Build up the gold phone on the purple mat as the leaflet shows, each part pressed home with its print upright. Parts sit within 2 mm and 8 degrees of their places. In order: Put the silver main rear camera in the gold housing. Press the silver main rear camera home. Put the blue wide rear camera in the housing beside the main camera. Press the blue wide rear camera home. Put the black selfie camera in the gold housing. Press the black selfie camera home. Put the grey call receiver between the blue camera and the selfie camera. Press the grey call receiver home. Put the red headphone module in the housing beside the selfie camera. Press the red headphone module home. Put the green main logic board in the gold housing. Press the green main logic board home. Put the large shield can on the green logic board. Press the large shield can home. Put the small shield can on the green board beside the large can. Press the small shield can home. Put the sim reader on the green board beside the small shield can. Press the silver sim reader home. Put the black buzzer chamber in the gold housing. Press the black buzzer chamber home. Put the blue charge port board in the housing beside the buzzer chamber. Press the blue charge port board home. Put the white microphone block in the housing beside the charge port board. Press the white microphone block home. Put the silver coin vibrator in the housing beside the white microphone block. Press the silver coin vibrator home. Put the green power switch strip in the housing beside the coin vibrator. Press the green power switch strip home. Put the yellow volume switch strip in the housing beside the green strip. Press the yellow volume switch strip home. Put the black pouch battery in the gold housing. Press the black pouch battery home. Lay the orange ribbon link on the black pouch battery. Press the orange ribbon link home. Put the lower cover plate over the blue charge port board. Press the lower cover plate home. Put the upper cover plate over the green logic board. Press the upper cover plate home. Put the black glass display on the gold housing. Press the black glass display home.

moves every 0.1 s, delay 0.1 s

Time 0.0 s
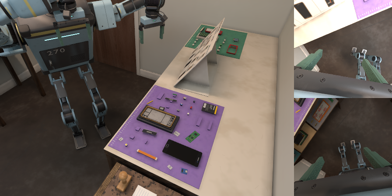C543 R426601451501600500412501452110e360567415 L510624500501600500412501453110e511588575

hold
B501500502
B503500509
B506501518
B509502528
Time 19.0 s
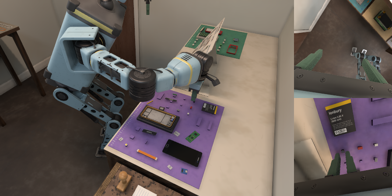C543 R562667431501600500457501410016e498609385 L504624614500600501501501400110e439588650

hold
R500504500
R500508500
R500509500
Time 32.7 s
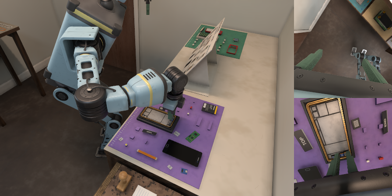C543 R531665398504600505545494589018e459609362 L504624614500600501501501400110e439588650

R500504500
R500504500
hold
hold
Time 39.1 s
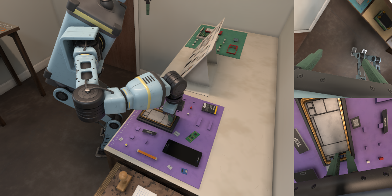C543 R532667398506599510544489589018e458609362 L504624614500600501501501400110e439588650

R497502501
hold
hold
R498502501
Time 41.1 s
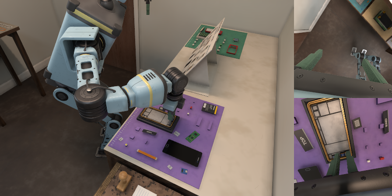C543 R531664398502600504545496589018e459609362 L504624614500600501501501400110e439588650

R500498501
hold
hold
R500506500505500497500
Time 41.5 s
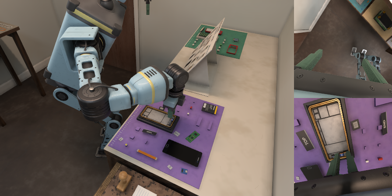C543 R531663399501600501545499589018e461608363 L504624614500600501501501400110e439588650

R499513498509500495500
R499512497507500497500
R499508499
R500504501
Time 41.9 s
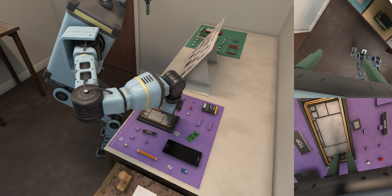C543 R531667398505599510544488589018e457609362 L504624614500600501501501400110e439588650

R500503501
R501503500
R501502500500500500500
hold
R502502499
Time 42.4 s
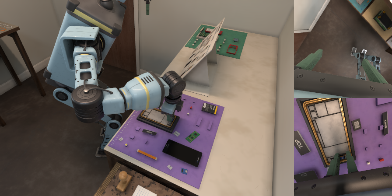C543 R531667399505599510545489589019e457609362 L504624614500600501501501400110e439588650

hold
R503503499
hold
R503503499
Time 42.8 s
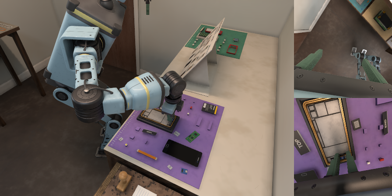C543 R531667398505599510545489589019e457609362 L504624614500600501501501400110e439588650

hold
R503503498
hold
R503503499
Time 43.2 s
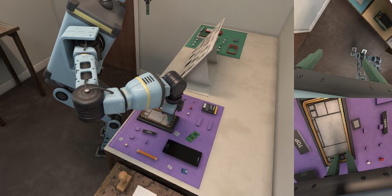C543 R531667398505599510545489589018e457610362 L504624614500600501501501400110e439588650

R503501499
R502498499
R500498498498500500500
R497499497497500501500
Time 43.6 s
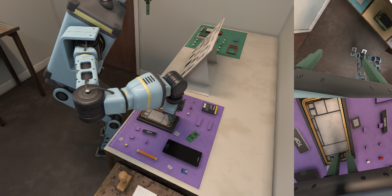C543 R532667398505599510545489589018e458609362 L504624614500600501501501400110e439588650

R498503498
R499507499499500500500
R500510500
R500514500
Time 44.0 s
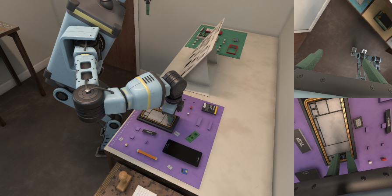C543 R531667397505600507545492589018e458610362 L504624614500600501501501400110e439588650

R500514500
hold
hold
R500514500
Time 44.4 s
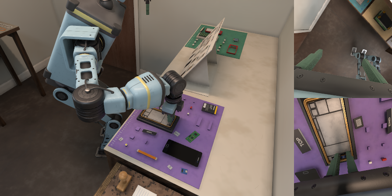C543 R531667397505600506545493589019e458610362 L504624614500600501501501400110e439588650

R500512500
R500502500
R499492500501500501500e500495499
R497487504498500502500
R495488507494500503500
R497495506
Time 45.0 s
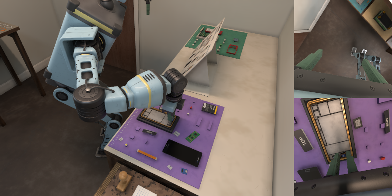C543 R530664398503600505545494589018e459608362 L504624614500600501501501400110e439588650

hold
R500500500
hold
hold
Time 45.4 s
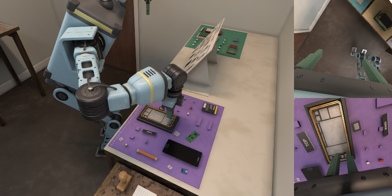C543 R530663399501600501545499589018e460608363 L504624614500600501501501400110e439588650

hold
R496505498506500497500
R494510497511500495500
R495510498508500496500
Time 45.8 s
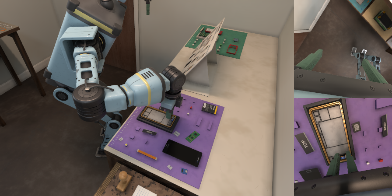C543 R529665399504600507545492589018e458608362 L505624614500600501501501400110e439588650

R498508500
R500506500
R501503500
R501501500
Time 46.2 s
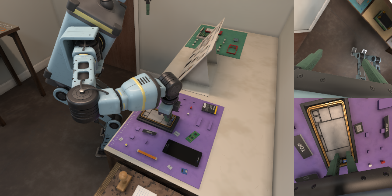C543 R528668399506599511545487589018e453609361 L504624614500600501501501400110e439588650

R501500499
R502500499
R503500499
R503500499
R503500498
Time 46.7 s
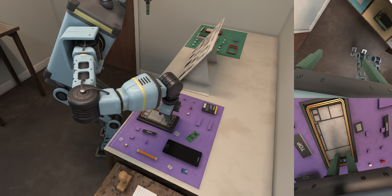C543 R528668398506599511544487589018e454609361 L504624614500600501501501400110e439588650

hold
R503501499
hold
hold
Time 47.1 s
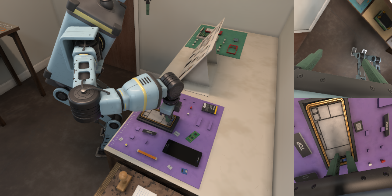C543 R529668398506599512545487589018e455609361 L504624614500600501501501400110e439588650

R501500499
hold
R500497499
R501495499
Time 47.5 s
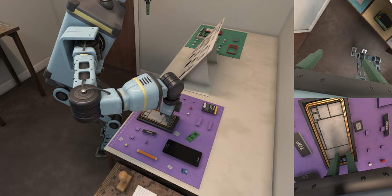C543 R529668398506599512545487589018e455609361 L504624614500600501501501400110e439588650

R504496499498500501500
R507499498495500502500
hold
hold
